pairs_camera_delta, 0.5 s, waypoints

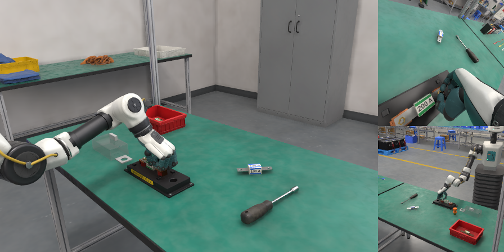R -87 135 998, -9 88 47, 96 21 -20, 0, tips 17 36 106, 19 56 108, 7 44 66, -10 42 59, -22 41 53. Base. Camera 513, -4 -94 -35

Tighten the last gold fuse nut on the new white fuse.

position x=+3 y=-2 z=+1 rotation rx=+4.6 ry=-41.9 rz=-23.0 grip=+4 thumb thumb_x=+1 thumb_y=-3 thumb_z=+1 index index_x=+0 index_y=+4 index_z=+0 middle middle_x=+0 middle_y=+0 middle_z=+1 ring ring_x=+0 ring_y=-1 ring_z=+1 little little_x=+1 little_y=+0 little_z=+1 | base forward=+0 left=+0 turn_left=+0.0
